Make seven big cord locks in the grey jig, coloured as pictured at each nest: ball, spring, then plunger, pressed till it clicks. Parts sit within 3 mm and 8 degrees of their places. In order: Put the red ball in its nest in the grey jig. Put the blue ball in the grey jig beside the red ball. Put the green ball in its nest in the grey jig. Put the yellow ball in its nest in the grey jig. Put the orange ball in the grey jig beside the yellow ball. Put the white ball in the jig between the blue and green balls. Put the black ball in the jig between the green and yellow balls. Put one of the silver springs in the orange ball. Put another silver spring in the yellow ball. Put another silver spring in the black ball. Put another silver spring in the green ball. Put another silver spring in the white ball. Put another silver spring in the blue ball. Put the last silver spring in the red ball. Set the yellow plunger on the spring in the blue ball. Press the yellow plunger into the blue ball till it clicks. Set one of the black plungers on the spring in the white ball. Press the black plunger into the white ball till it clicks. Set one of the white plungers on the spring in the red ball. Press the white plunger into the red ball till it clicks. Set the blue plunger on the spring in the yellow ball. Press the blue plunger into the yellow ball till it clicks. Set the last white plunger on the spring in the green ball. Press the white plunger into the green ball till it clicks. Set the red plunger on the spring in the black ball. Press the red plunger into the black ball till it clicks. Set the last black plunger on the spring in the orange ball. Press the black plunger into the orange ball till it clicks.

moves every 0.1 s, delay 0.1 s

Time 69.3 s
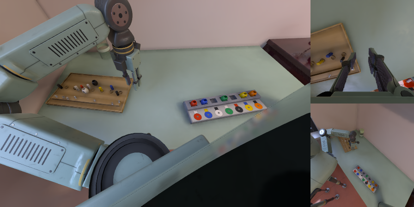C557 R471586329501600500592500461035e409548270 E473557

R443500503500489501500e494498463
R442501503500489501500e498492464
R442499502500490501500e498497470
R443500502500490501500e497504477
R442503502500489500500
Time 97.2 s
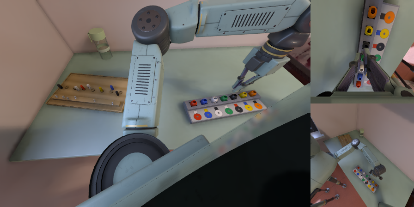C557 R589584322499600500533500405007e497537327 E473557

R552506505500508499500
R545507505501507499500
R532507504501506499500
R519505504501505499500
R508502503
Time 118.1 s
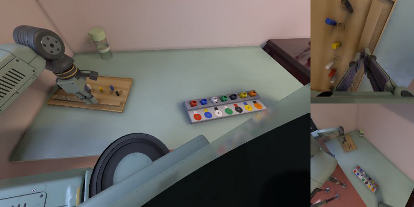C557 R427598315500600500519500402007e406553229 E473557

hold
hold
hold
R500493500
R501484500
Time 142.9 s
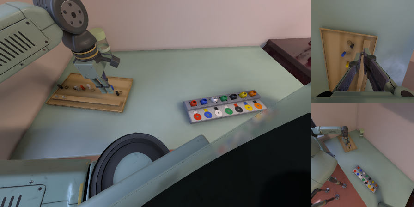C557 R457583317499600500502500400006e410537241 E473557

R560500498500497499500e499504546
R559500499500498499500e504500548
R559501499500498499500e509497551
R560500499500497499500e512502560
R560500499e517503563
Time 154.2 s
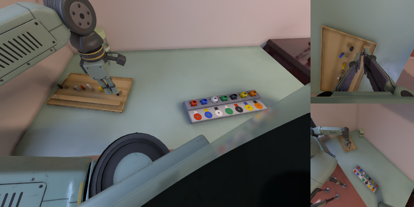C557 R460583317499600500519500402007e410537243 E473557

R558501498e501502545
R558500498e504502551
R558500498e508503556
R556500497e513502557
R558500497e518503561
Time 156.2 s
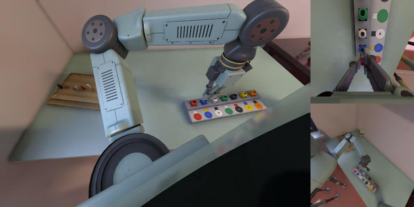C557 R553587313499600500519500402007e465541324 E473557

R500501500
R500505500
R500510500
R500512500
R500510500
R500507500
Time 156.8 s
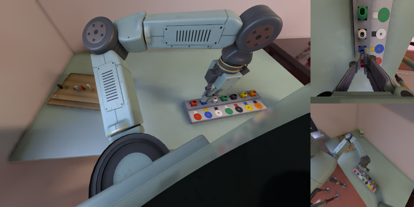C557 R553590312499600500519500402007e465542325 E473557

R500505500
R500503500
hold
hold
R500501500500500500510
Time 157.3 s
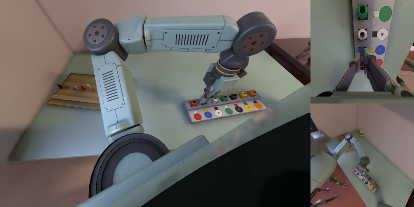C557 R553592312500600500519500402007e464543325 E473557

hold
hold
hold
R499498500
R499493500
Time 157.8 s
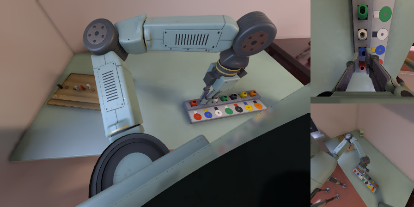C557 R553592312500600500519500402017e464543325 E473557

R494487500500498500500
R485486501500495500500
R473489502500493500500
R460494502500492500500
R450498502500491500500
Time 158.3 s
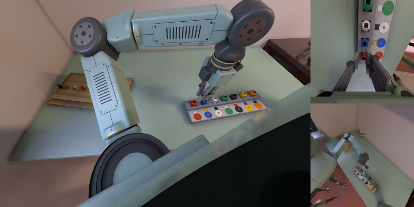C557 R545586313500600500526500403017e458542322 E473557

R445500502500490500500
R443501503500490500500e448519470
R441500503500491501500e447512460
R441500503499491501500e450504451
R441500503499490501500e453498442
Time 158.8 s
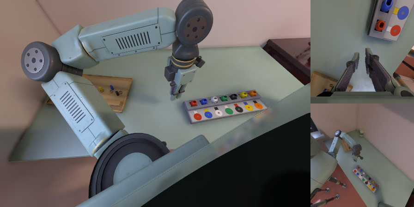C557 R516586314500600501542500409017e431548307 E473557

R442500503500490501500e459500440
R443500503500491501500e466499438
R442500503500491501500e471498435
R441500503500491500500e479494433
R442500503500491501500e485497439
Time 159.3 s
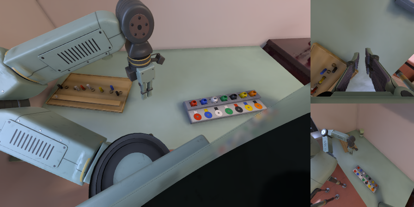C557 R486586315501600500557500418017e411549275 E473557

R441500503500490501500e492494442
R442500503500490501500e494500450
R442500503500490501500e498497455
R442500503500491501500e502496461
R443500504500491501500e502498469
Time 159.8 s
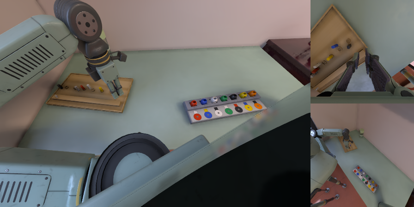C557 R455587317500600500570500429017e406548246 E473557

R443500504500491500500
R442500504500490500500
R442500503500490501500e505493482
R443500503500491502500e506488486
R443499504500491501500e503495493
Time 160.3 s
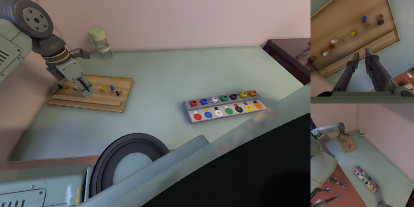C557 R425586318501600500581499442017e407548233 E473557

R441500505500491501500
R442502504500490501500
R442504504500490501500
R446507504501491501500
R451511504501491501500
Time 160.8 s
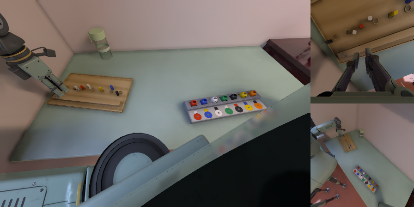C557 R395587319501600500590499457017e407548232 E473557

R463512504500492501500
R476510503500493501500
R487506503
R495503502500498501500
hold
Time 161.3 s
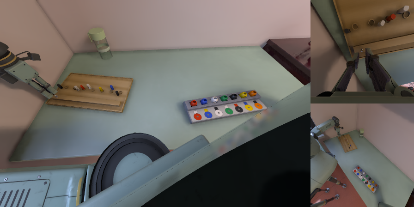C557 R380592320501600500594499467017e406551236 E473557

hold
hold
hold
R500504500
R500508500
R500512499
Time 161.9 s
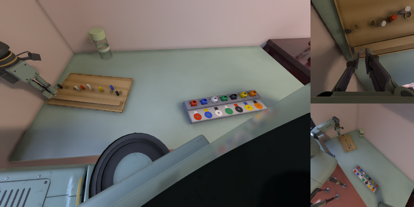C557 R380592320500600500595500468017e405551236 E473557

R500512500
R500510500
R500507500
R500504500
hold
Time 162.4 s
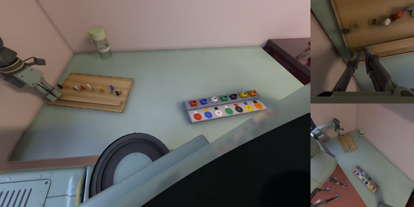C557 R380598320500600500595500467017e405554235 E473557

hold
R500500500
R500500500500500500491
hold
hold
hold
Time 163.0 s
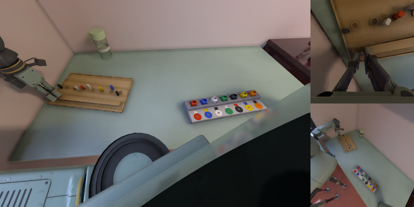C557 R380598320500600500595500468008e405554235 E473557

R500500500500500500497
hold
hold
R500493500
R500484500
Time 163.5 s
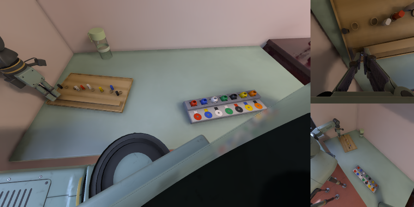C557 R380598320500600500595500468006e405554235 E473557

R504474499500502501500
R509469499500504500500
R520473499500506500500
R532481498500508500500
R544490497500509500500
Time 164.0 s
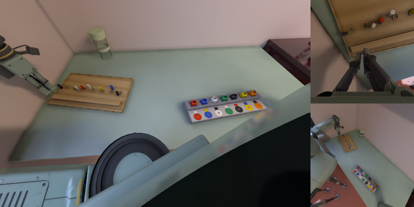C557 R386585320500600500592500461006e407548235 E473557

R551496496500509500500
R555501496499510499500
R556501497499510499500
R557500497500510499500
R557500496500510499500
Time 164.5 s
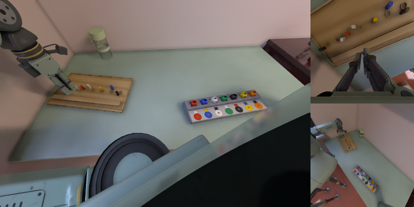C557 R413583318499600500584501446006e408545231 E473557

R556501496500510499500
R557501497500510499500
R556500497500509499500
R557500496500510499500
R556500496500510499500
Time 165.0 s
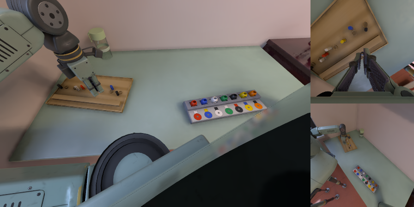C557 R442583316499600500574501432006e409542233 E473557

R557500497500510499500
R557500497499510499500
R558500497499510499500e500497540
R556500497500509499500e502499544
R556501497500510499500e504501550
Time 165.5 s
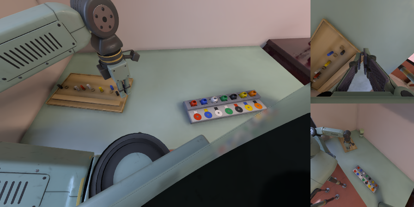C557 R471584314499600500560501420006e410537247 E473557

R557500496500510499500e510498554
R558500497500510499500e514500559
R556500497500509499500e520501561
R556500497500510499500e525505565
R556500497500510499500e532501561
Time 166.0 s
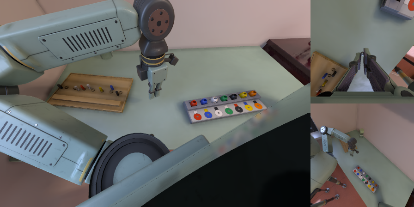C557 R503584312499600500544501410006e419537282 E473557

R557501497500510499500e539501560
R557502496500510499500e545506560
R556503496500510499500e549508556
R550505497500509499500e545502541
R543506498500509499500e541504533
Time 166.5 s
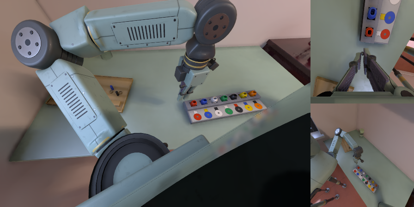C557 R529585310499600500529501404006e438538307 E473557

R530506498500508499500e530510525
R520505499500506499500e521513519
R509502500e509508509
hold
hold
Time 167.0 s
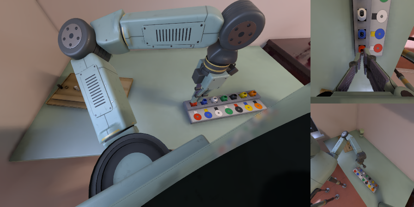C557 R541587310500600500519500402006e453541319 E473557

hold
hold
R500505501
R500510501
R500512501
R500510500
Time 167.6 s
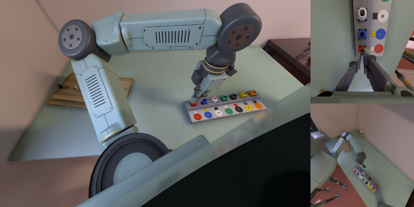C557 R541589310500600500519500402006e452542319 E473557

R500508500
R500505500
R500503500
hold
hold
R499501500500500500512
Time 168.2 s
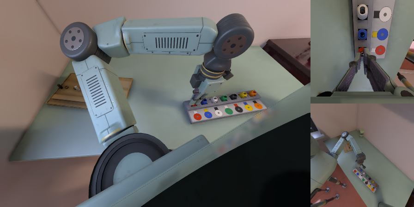C557 R541592310500600501519501402006e452543320 E473557

hold
hold
hold
hold
hold
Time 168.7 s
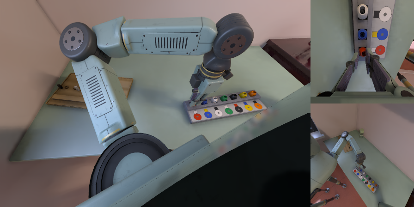C557 R541592310500600501519501402019e452543320 E473557

R500498500
R499493500
R494488501500501500500
R485485503500502500500
R473488506499502500500
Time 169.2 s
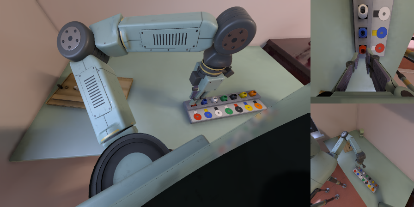C557 R539589310500600501518501402019e451543319 E473557

R460494509500502500500
R450499511500503500500e454513471
R445500512500503501500e451507461
R443500512500503501500e452500451
R443500512500503501500e456497445
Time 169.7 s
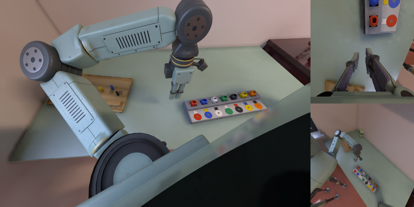C557 R516586315500600500513500401019e431548306 E473557

R443500512500503501500e462498445
R442500513500503501500e469498445
R442500513500503501500e474502449
R443500512500503501500e480501451
R443500513500503500500e486496452
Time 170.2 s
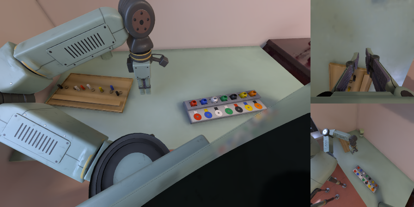C557 R486586322500600500508500400019e412548278 E473557

R442500513500503501500e489496456
R442500513500503501500e491502465
R442500513500503501500e495498468
R443501513500503501500e496500473
R442503513501503501500e497504480
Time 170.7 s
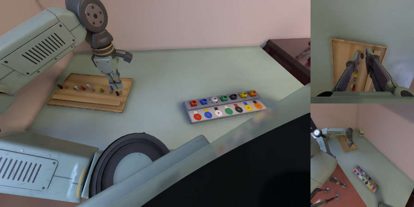C557 R456587328501600500503500400019e407548257 E473557

R446508512500503501500e499499483
R451512511500503501500e499499487
R462511509e498504493
R475509507501502501500e498506497
R487506504e499504499
